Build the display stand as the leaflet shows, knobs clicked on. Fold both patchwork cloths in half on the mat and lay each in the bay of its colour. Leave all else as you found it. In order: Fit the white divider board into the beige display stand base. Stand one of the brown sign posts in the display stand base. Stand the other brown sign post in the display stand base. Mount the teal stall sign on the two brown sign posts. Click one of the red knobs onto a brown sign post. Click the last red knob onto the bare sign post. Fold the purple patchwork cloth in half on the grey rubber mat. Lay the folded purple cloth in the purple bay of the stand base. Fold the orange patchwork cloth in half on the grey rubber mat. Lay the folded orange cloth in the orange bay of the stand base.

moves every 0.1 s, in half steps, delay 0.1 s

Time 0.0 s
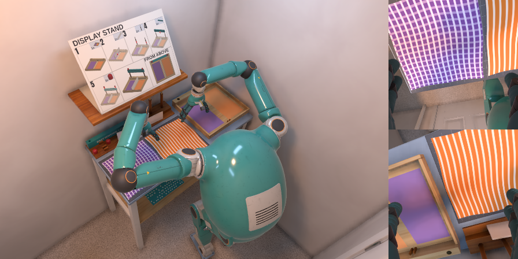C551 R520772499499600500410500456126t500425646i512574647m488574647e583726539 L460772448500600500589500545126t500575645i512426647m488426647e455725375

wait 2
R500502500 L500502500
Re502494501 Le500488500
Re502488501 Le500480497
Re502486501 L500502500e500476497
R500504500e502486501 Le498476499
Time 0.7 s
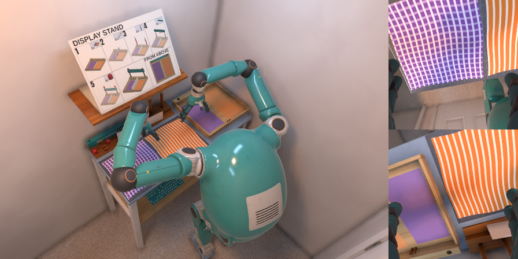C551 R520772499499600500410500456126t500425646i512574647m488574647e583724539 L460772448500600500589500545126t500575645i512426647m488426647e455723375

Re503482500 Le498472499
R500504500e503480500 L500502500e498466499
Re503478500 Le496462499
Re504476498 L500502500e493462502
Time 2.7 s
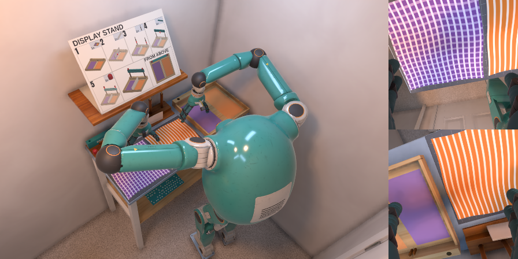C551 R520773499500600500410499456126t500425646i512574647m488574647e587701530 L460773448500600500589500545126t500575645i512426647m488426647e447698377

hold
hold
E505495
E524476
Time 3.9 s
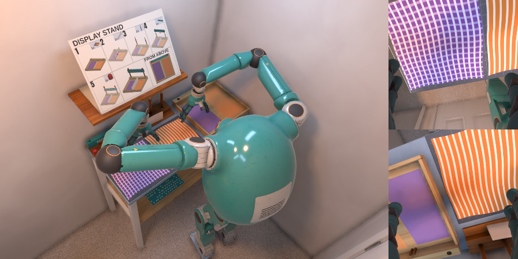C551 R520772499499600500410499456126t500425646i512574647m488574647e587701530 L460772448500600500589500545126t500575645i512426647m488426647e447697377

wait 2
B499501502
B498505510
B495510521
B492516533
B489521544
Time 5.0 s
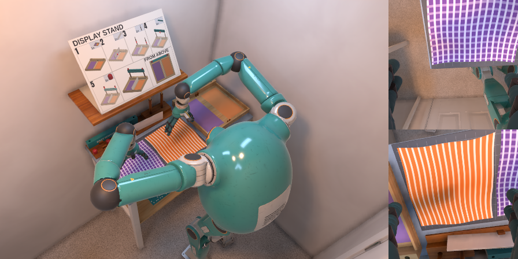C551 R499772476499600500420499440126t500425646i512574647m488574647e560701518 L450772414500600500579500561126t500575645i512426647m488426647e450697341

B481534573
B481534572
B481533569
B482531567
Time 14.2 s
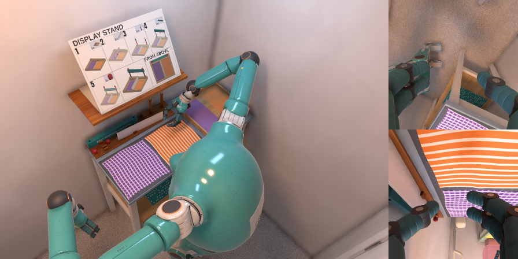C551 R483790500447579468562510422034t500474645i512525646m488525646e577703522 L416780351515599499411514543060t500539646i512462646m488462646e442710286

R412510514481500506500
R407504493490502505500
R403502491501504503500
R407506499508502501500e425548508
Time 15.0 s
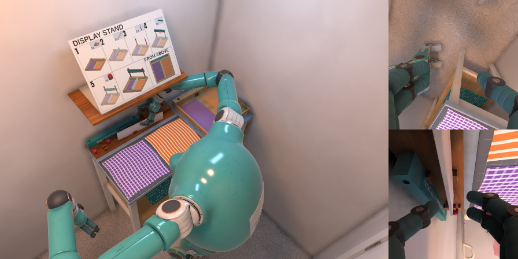C551 R448794504444575463562507422034t500474645i512525646m488525646e554736529 L416780351515599499411514543060t500539646i512462646m488462646e442711286

hold
hold
hold
hold
R498516499497500497500
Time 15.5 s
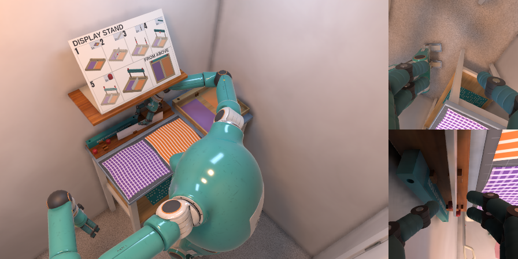C551 R446794504444575464561508421034t500474645i512525646m488525646e553737529 L416780351515599499411514543060t500539646i512462646m488462646e442710286

R494534498492500493500
R496542499
R498536499
R500520500498500499500
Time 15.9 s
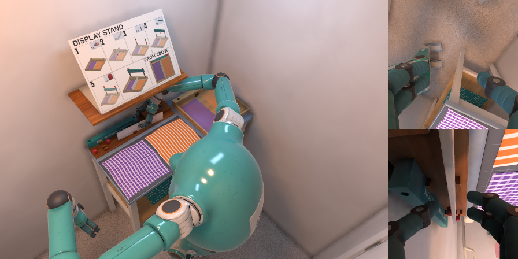C551 R446800504447575462561503421034t500474645i512525646m488525646e550741528 L416780351515599499411514543060t500539646i512462646m488462646e442710286

R500506500
hold
hold
Rt500504500i500495500m500495500
hold
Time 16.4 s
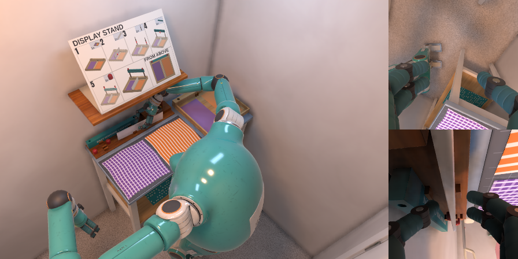C551 R446803504447575461562502421034t500474645i512525646m488525646e550743528 L416780351515599499411514543060t500539646i512462646m488462646e442710286

Rt500504500i500495500m500495500
Rt500504500i500495500m500495500
Rt500504500i500495500m500495500
Rt500504500i500495500m500495500
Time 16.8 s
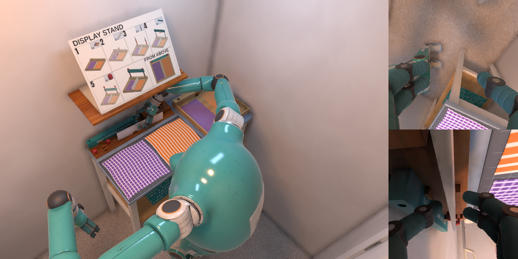C551 R446803504447575461562502421024t500478645i512519647m488519647e550743528 L416780351515599499411514543060t500539646i512462646m488462646e442710286

Rt500504500i500495500m500495500
Rt500504500i500495500m500495500
Rt500504500i500495500m500495500
Rt500504500i500495500m500495500
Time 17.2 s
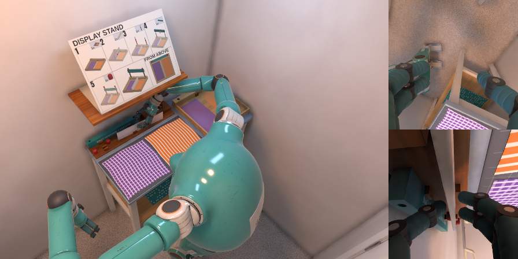C551 R446803504447575461562502421013t500483645i512513647m488513647e550743528 L416780351515599499411514543060t500539646i512462646m488462646e442710286

Rt500504500i500495500m500495500
Rt500504500i500495500m500495500
Rt500504500i500497500m500495500
Rt500505498i500495498m500496498
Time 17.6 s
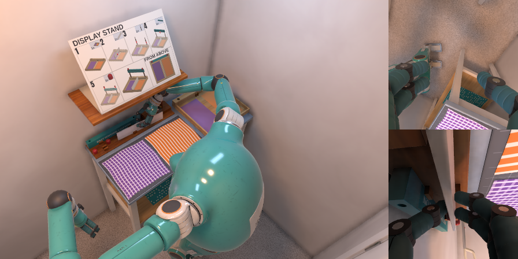C551 R446803504447575461561502421004t500487645i512509647m488508647e550743528 L416780351515599499411514543060t500539646i512462646m488462646e442710286

Rt500516491i500487493m500488493
Rt500526484i500479488m500480488
R499494502t500527483i500478488m500479488
R499480502m500478488
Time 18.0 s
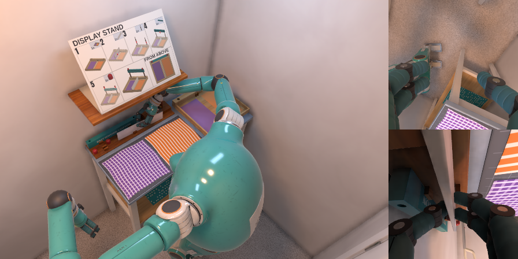C551 R446803504447575461562502421000t500490644i512507646m488506646e550743528 L416780351515599499411514543060t500539646i512462646m488462646e442710286

R497468501
R497466501
R518470504502508501500
R554476510503520499500
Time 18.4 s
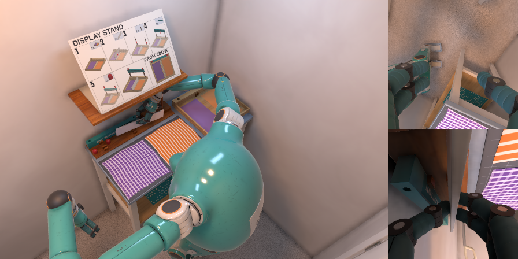C551 R447796504446575463560503420000t500490644i512507646m488507646e552738529 L416780351515599499411514543060t500539646i512462646m488462646e442710286

R581478516504530499500
R596478517504534499500
R600478518503534499500
R600480525502536501500
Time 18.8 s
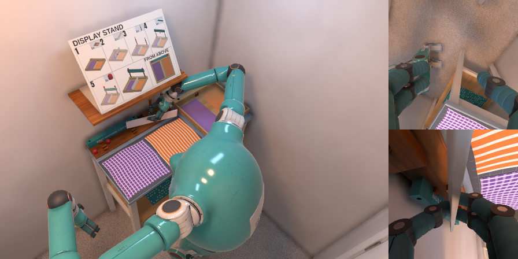C551 R464792508440577477541505409000t500490644i512507646m488507646e567724528 L417780351515599499411514543060t500539646i512462646m488462646e442710286

R600484529499536502500
R598488535497534503500
R596492540496532505500e522398450
R595496544494532506500
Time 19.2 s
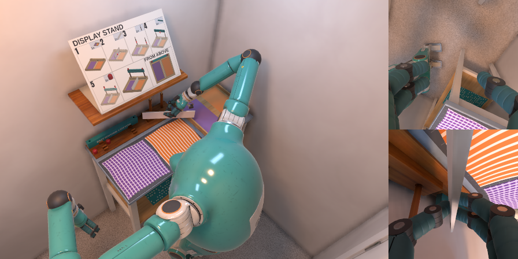C551 R488788517434575495513504401000t500490644i512507646m488507646e579691517 L416780351515599499411514543060t500539646i512462646m488462646e442710286

R592500547493532508500
R592504552493530508500
R591502553493532508500
R588500552494534506500t500525485i500477487
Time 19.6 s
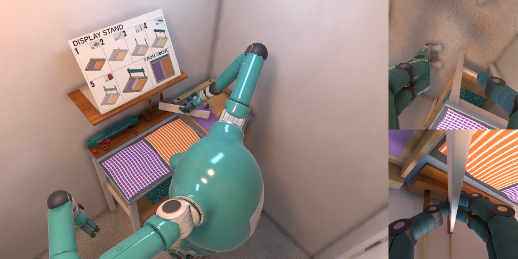C551 R506789526430571505492499400000t500490644i512507646m488507646e580682511 L416780351515599499411514543060t500539646i512462646m488462646e442710286

R586500551496534505500
R580498549497536501500
R574498547496536499500
R568496543498536495500
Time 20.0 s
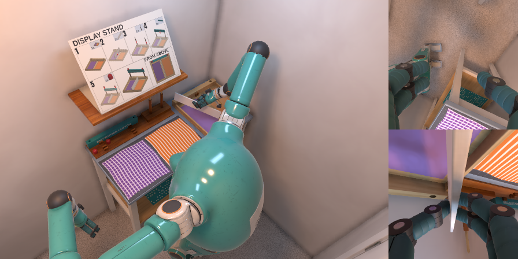C551 R525788538432570522465495406000t500490644i512507646m488507646e580677507 L416780351515599499411514543060t500539646i512462646m488462646e442710286

R561496538500536494500
R557494537501536492500
R554494538501536492500
R554494538499536491500
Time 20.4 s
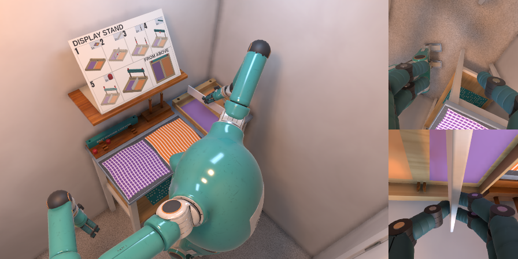C551 R538787547443573539441497419000t500490644i512507646m488507646e579674504 L416780351515599499411514543060t500539646i512462646m488462646e442710286

R546502531498530493500
R533514522500520494500
R518518510501512496500
R505510504
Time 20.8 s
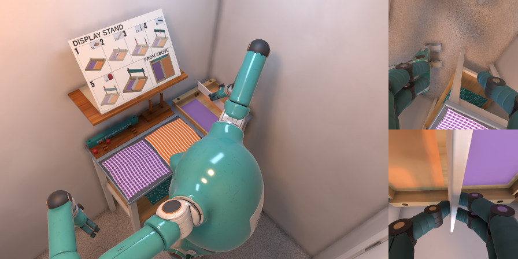C551 R548789554455575548426500432000t500490644i512507646m488507646e578673504 L416780351515599499411514543060t500539646i512462646m488462646e442710286

hold
hold
R500502500497498501500
R500504500497496503500
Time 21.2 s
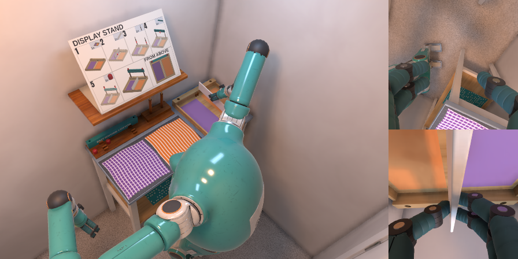C551 R548790554456575549426500433000t500490644i512507646m488507646e578674505 L416780351515599499411514543060t500539646i512462646m488462646e442710286

R500504500497494503500
R498504499495496502500
R499506497494496504500
R499506497496496505500
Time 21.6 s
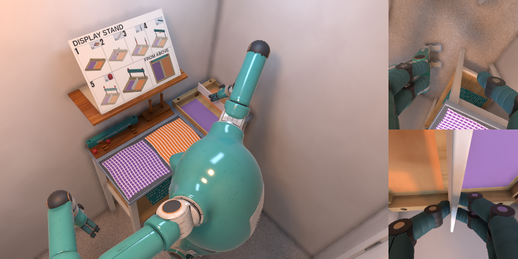C551 R547791554452576545428496431000t500490644i512507646m488507646e579675506 L416780351515599499411514543060t500539646i512462646m488462646e442710286

R500508500497496503500
R500512500
R500514500
R500516500
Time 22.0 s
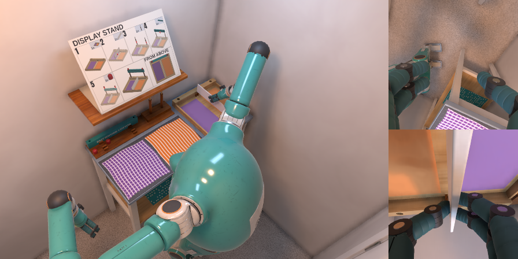C551 R547794553450576542430493429000t500490644i512507646m488507646e580678508 L416780351515599499411514543060t500539646i512462646m488462646e442710286

R500522500
R500530500
R500534500
R500532500
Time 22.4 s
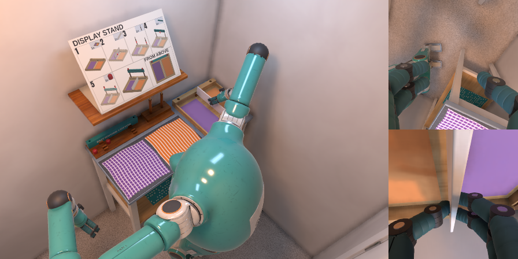C551 R547799553450576542430493429000t500490644i512507646m488507646e581681510 L416780351515599499411514543060t500539646i512462646m488462646e442710286

R500520500
hold
hold
hold
Rt500519491i500482491m500483492
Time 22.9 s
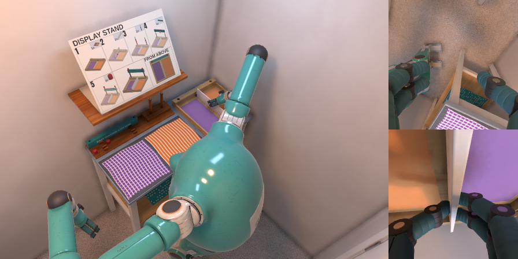C551 R547802553450576542430493429000t500490644i512507646m488507646e581685512 L416780351515599499411514543060t500539646i512462646m488462646e442710286

Rt500507497i500494497m500494497
Rt500499500i500501500m500501500
Rt500498500i500502500m500502500
Rt500497500i500503500m500503500
Rt500496500i500504500m500504500
Rt500486500i500514500m500514500
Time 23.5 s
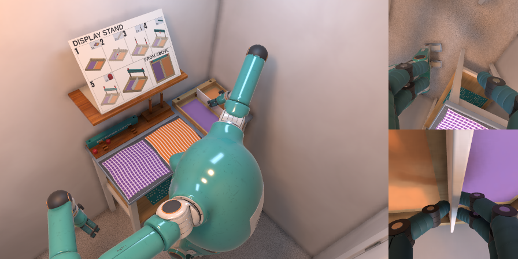C551 R547802553450576542430493429005t500487644i512510646m488509646e581685513 L416780351515599499411514543060t500539646i512462646m488462646e442710286

Rt500483501i500518500m500518500
Rt500488501
Rt500494501m500509500
hold
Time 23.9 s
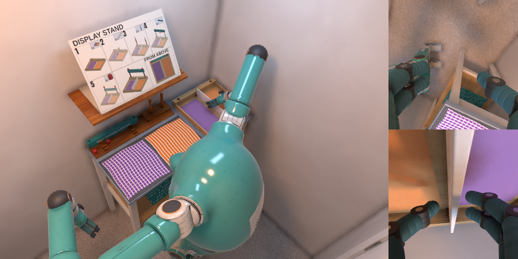C551 R547802553450576542430493429036t500472645i512525647m488525646e581685513 L416780351515599499411514543060t500539646i512462646m488462646e442710286

hold
R500498500
R500484500
R500468500
